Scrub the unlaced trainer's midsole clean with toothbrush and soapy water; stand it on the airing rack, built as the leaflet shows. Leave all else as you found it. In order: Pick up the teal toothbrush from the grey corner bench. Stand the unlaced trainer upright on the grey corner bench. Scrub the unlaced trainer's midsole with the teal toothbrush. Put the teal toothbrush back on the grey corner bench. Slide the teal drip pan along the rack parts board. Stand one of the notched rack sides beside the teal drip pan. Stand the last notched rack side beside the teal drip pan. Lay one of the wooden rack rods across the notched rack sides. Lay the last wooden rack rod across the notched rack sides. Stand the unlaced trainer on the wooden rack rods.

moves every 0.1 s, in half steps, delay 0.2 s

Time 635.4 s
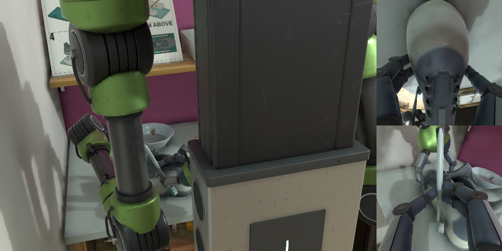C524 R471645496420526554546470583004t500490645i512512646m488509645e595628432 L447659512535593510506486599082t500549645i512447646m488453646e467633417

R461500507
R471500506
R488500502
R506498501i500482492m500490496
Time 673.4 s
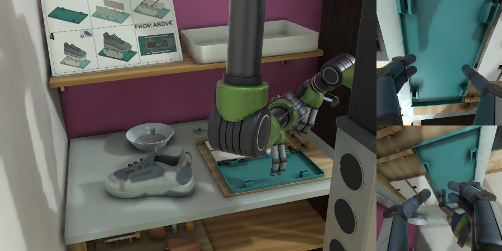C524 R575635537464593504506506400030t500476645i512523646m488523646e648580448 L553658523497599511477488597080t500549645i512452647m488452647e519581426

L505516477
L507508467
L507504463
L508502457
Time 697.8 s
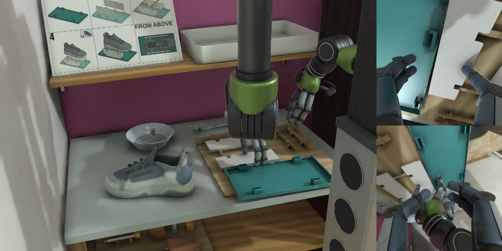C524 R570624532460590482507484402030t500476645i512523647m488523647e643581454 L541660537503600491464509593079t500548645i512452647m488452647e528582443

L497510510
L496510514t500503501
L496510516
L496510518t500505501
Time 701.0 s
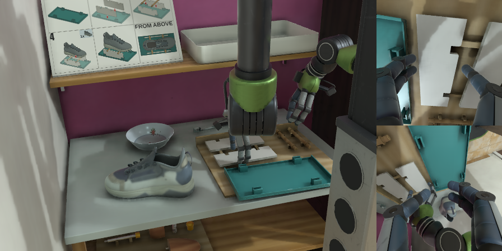C524 R570624532460590482507484402030t500476645i512523647m488523647e643581454 L531662547500600499476501597080t500549646i512452647m488452647e528582447

hold
hold
hold
Lt500497500i500503500m500503500
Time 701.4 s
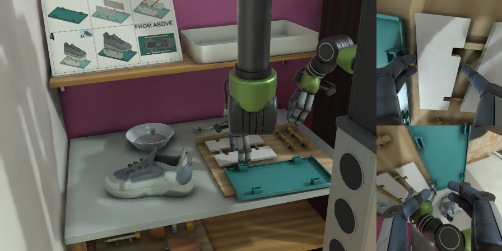C524 R570624532460590482507484402030t500476645i512523647m488523647e643581454 L531664547500600499475501597080t500549646i512452647m488452647e528582448

Lt500496500i500504500m500504500
Lt500496500i500504500m500504500
Lt500496500i500504500m500504500
Lt500496500i500505500m500505500
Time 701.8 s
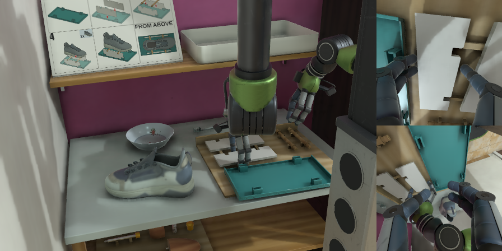C524 R570624532460590482507484402030t500476645i512523647m488523647e643581454 L531664547500600499475501597075t500546646i512455647m488455647e528582448

Lt500496500
Lt500495500i500505500m500505500
Li500503499m500503499
Lt500487498i500510499m500510499
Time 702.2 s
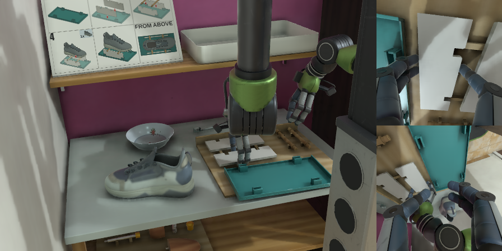C524 R570624532460590482507484402030t500476645i512523647m488523647e643581454 L531664547500600499475501597068t500543646i512458647m488458647e528582448

Lt500478496i500516498m500516498
Lt500476494i500518497m500518497
Lt500476495i500520497m500521497
Li500521497
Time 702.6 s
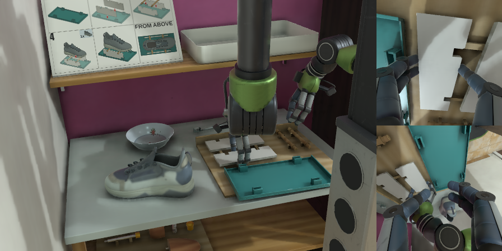C524 R570624532460590482507484402030t500476645i512523647m488523647e643581454 L531664547500600499475501597065t500540645i512459647m488459647e528582448

hold
hold
R498494500494500501500 L500490498
R496490501489502505500 L501480496
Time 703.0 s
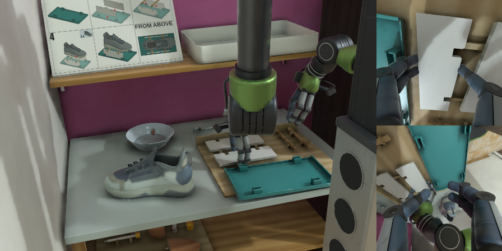C524 R570624532460590482507484402030t500476645i512523647m488523647e643581454 L531664547500600499475501597064t500540645i512459647m488459647e528582448

R492484503481502507500 L501466494
R490480503477500509500 L504452488
R485476504473498508500 L505436478506502503500
R483476504473498508500 L509424467515506508500
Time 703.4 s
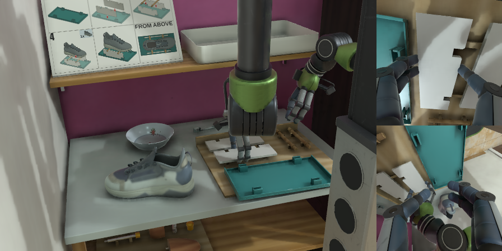C524 R570623532457587476507477403030t500476645i512523647m488523647e642581455 L531660546500600499475501597064t500540645i512459647m488459647e528582447

R483476504473496508500 L509416453530514518500
R484476502473496508500 L511410439542522528500
R481474503470496510500 L514402427549534537500
R479476503466496511500 L517398424548542543500
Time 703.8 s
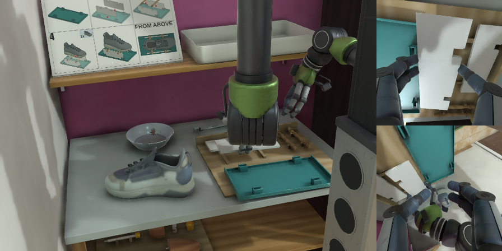C524 R567619533453580462509462408030t500476645i512523647m488523647e637582462 L532648541494599510480489597064t500540645i512459647m488459647e526582437

R481476505462494513500 L516400426546548545500
R481478503460494515500 L518406432544550545500
R481480503457494516500 L520408442545546537500
R482482501457494516500 L525410453545538524500
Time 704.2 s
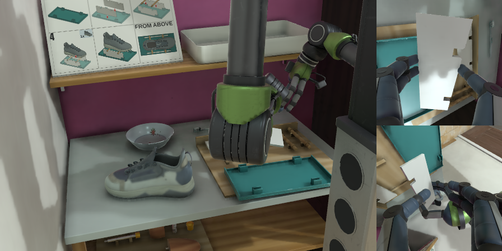C524 R563615533450568446515446417030t500476645i512523647m488523647e632582471 L534632530477589539508462592064t500540645i512459647m488459647e518578414

R484484500462496515500 L526418461538526505500
R486486498470498512500 L523430469529514492500
R492490497481500507500 L515454478518506488500
hold
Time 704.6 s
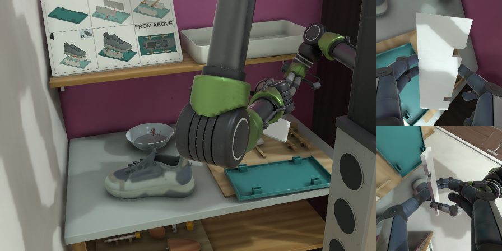C524 R560612533446549431523429433030t500476645i512523647m488523647e628581480 L538617523477574563531444577064t500540645i512459647m488459647e505571401

hold
hold
hold
hold
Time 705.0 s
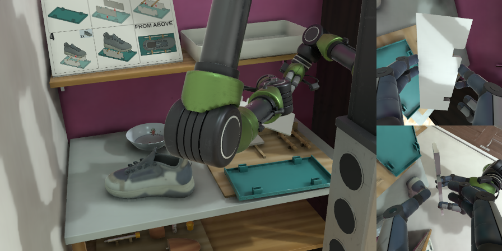C524 R559611533445543428524426437030t500476645i512523647m488523647e627581483 L539613521481571568529438573064t500540645i512459647m488459647e501568398

hold
R502500498
L503500496
hold
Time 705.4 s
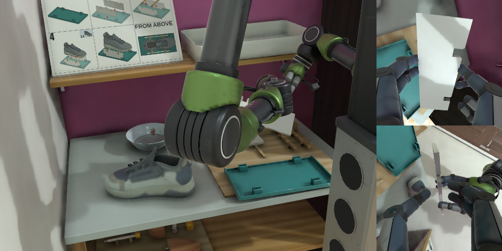C524 R559611533445543428524426437030t500476645i512523647m488523647e627581483 L539613521481571568530438573064t500540645i512459647m488459647e501568398

hold
hold
R494504487
R487512478
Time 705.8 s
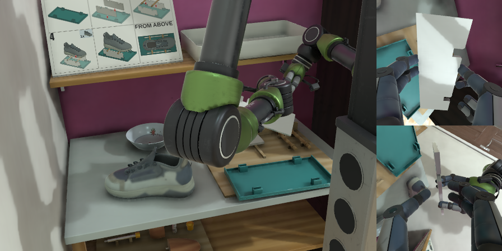C524 R559611533445543428524426437030t500476645i512523647m488523647e627581483 L539613521481571568530438573064t500540645i512459647m488459647e501568398

R478518467500498502500
R473522460
R471522460
R475520462
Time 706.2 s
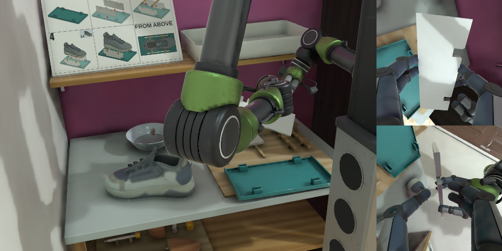C524 R557613529446543428525426438030t500476645i512523647m488523647e628581481 L539613521481571568530438573064t500540645i512459647m488459647e501568398

R480516471
R487510478
R492506487
hold
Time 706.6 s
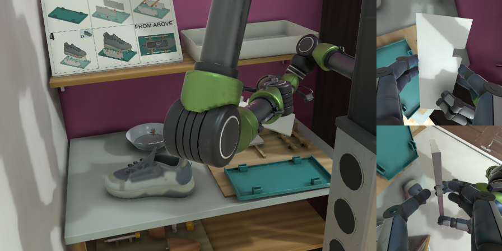C524 R553616524446542427525426438030t500476645i512523647m488523647e628582478 L539613521481571568530438573064t500540645i512459647m488459647e501568398

R501500496
hold
hold
hold
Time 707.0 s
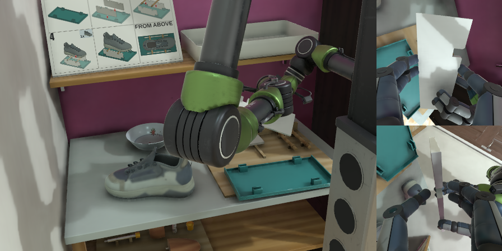C524 R552617523446542428525426438030t500476645i512523647m488523647e628582477 L539613521481571568530438573064t500540645i512459647m488459647e501568398

Rt500505500i500494500m500495500
hold
Ri500494500m500495500
Rt500505500i500494500m500495500
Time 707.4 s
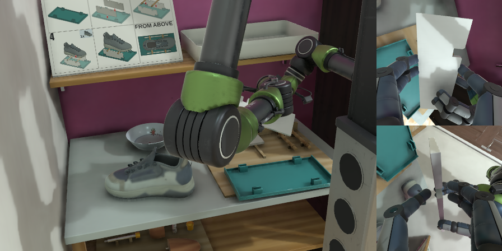C524 R552617523446542428525426438025t500478645i512520647m488521647e629582477 L539613521481571568530438573064t500540645i512459647m488459647e501568398

Ri500494500m500495500
Rt500504500i500494500m500495500
Rt500505500i500494500m500495500
Ri500494500m500495500
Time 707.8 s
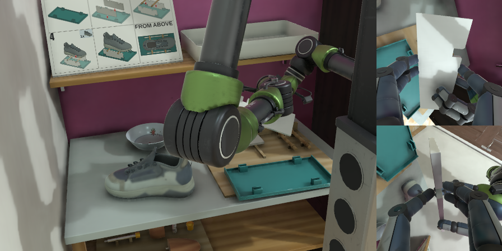C524 R552617523446542428525426438013t500484645i512513647m488515647e629582477 L539613521481571568530438573064t500540645i512459647m488459647e501568398

Rt500505500i500494500m500495500
Rt500499500i500499499m500495500
Rt500499500m500494500
Rt500509496i500491496m500494497
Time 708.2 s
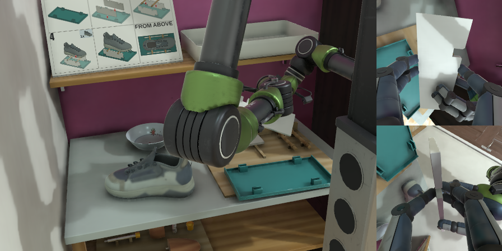C524 R552617523446542428525426438005t500487646i512509648m488510647e629582477 L539613521481571568530438573064t500540645i512459647m488459647e501568398

Rt500519492i500485494m500489494
Rt500524488i500481492m500485492
Rm500485492
Ri500481491m500484492
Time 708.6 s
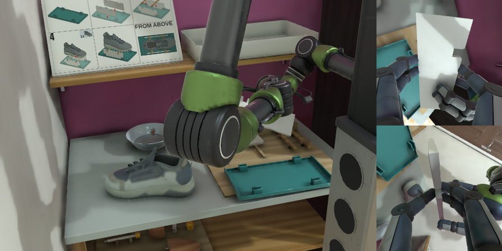C524 R552617523446542428525426438003t500488645i512507647m488508647e629582477 L539613521481571568530438573064t500540645i512459647m488459647e501568398

Rt500521489
hold
hold
Lt500488499i500511499m500511499
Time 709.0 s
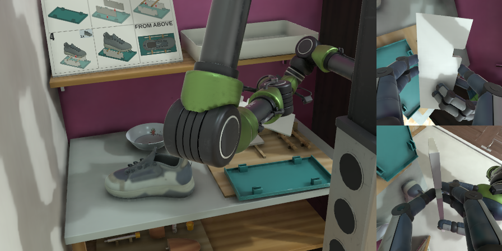C524 R552617523446542427525426438002t500488645i512507647m488508646e628582477 L539613521481571568530438573064t500540645i512459647m488459647e501568398

Lt500499500i500500501m500500501
Lt500501500i500499500m500499500
Lt500502500i500497500m500498500
Lt500503500i500497500m500497500
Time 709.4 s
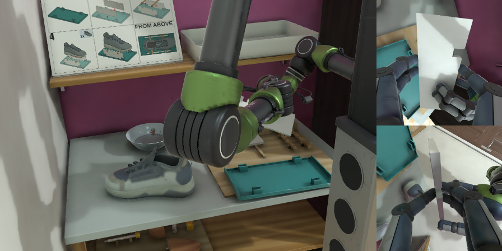C524 R552617523446542427525426438002t500488645i512507647m488508646e628582477 L539613521481571568530438573067t500541645i512458647m488457647e501568398

Lt500509500i500493500m500493500
Li500495500m500494500
Lt500505500m500497499
hold
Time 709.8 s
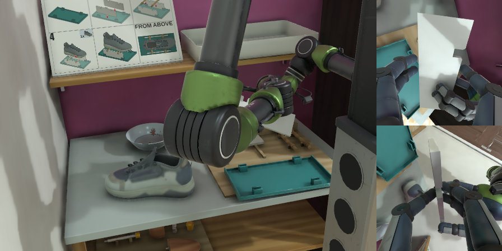C524 R552617523446543428525426438002t500488645i512507647m488508646e629582477 L539613521481571568530438573078t500547645i512453647m488453647e501568398

hold
L501498496
L503496496
L503492492
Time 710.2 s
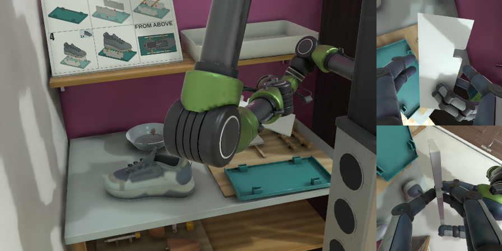C524 R552617523446542428525426438002t500488645i512507647m488508646e629582477 L539613521481571568530438573082t500550645i512451647m488451646e501568398

L504486486
R502500498 L505478477
R502502498 L508468469
R504506501506500501500 L511464465
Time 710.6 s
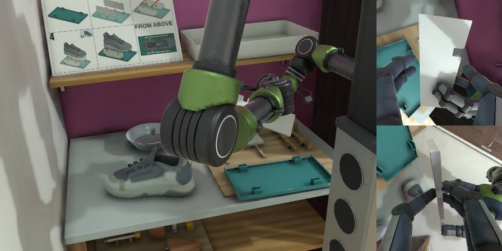C524 R552617523446542428525426438002t500488645i512507647m488508646e629582477 L539611520481571568530438573082t500550645i512451647m488451646e500568398

R508512501516500498500 L509468465498500498500
R514522502533500495500 L506480473495498495500
R520534501552502489500 L501492482491494493500
R526544500567504481500 L497506494489488490500
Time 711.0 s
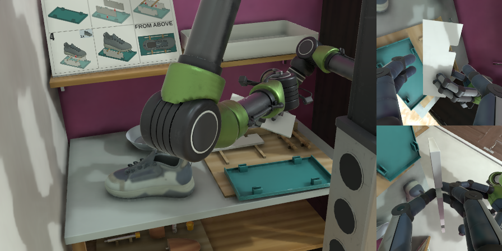C524 R552619523446546430525429434002t500488645i512507647m488508646e629582476 L541606514481571568529438573082t500550645i512451647m488451646e492565398

R532548500572508476500 L494518503487482490500
R536554503575508472500 L492528511483480490500
R538558503575506470500 L490536517481480491500
R540562506576500474500 L489540521481480491500
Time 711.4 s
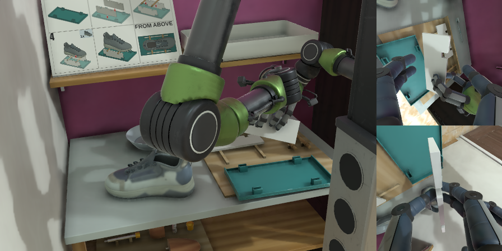C524 R557627524451574453516455412002t500488645i512507647m488508646e635582466 L540608513481577561520442579082t500550645i512451647m488451646e492565399

R540564506580490479500 L487542520481482489500
R538562505575482484500 L487540518482486487500
R532554502566480489500i500480490 L490532517486488486500
R522540501547482495500 L492524511490490486500
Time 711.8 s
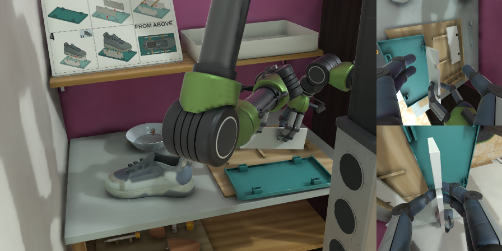C524 R563638526464593490514495401002t500488645i512507647m488508646e646581455 L538615516480584550508450586082t500550645i512451647m488451646e500569401

R512522498527488498500
L498506502
hold
R500500500
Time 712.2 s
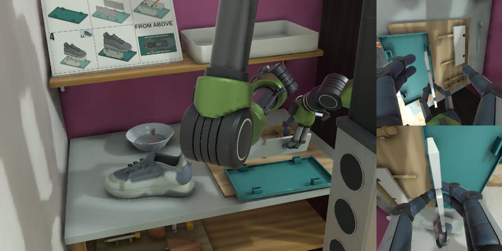C524 R567644527467594511523519405002t500488645i512507647m488508646e654579450 L537619518483588545500455589082t500550645i512451647m488451646e507571401

R500500500
hold
hold
L502498500
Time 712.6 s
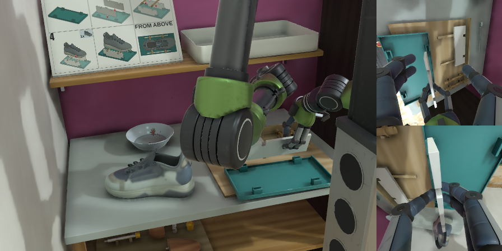C524 R567644527467594512524520405002t500488645i512507647m488508646e654579450 L536619518483588544500455589082t500550645i512451647m488451646e507572401

hold
R500498502
hold
hold
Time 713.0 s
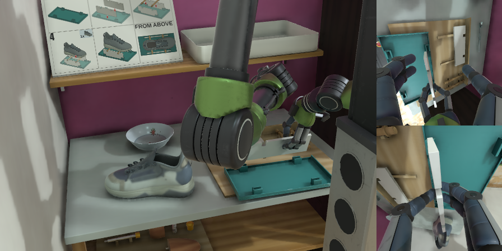C524 R567644527467594512524520405002t500488645i512507647m488508646e654579450 L537619518483588544500455589082t500550645i512451647m488451646e507572401

hold
R493506505500502500500
R484514510500504500500t500520490i500480489
R475520517498506500500
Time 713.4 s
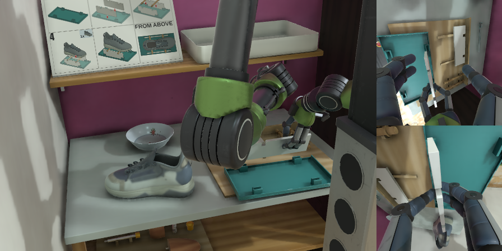C524 R567644528467594512523520405002t500488645i512507647m488508646e654579450 L537619518483588544500455589082t500550645i512451647m488451646e507572401

R473520516498508502500
R480518513
R491516505
R498514502
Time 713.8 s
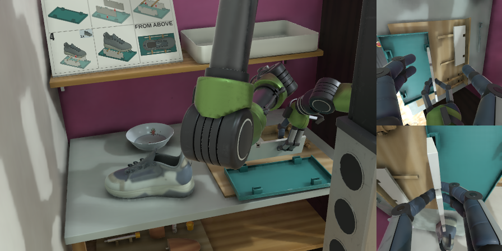C524 R563648530467594512520519404002t500488645i512507646m488508646e651580453 L537619518483588544500455589082t500550645i512451647m488451646e507572401

R500512498500500500500
R500512498
R503512496
hold
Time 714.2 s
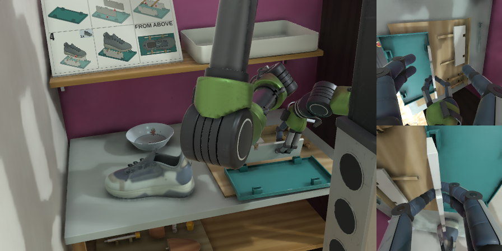C524 R562650531467594512519519404002t500488645i512507646m488508646e649580454 L537619518483588544500455589082t500550645i512451647m488451646e507572401

R501504496
R501502494
R501502494496500499500
R501502504482500497500
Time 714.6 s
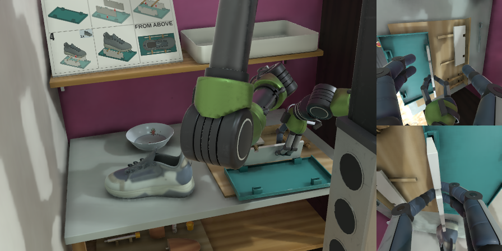C524 R562652530467594512519519404002t500488645i512507646m488508646e649580455 L537619519483588544500455589082t500550645i512451647m488451646e507572401

R500502516466500495500
R497502524456500494500
R497504524454498494500
R500502516466498495500
